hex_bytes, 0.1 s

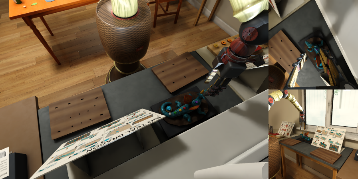R 311 508 314, -1 100 0, -7 0 -100, 53. Camera 694, -1 86 51, 100 2 0

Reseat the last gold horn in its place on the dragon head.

8347F083E7F6805866D55
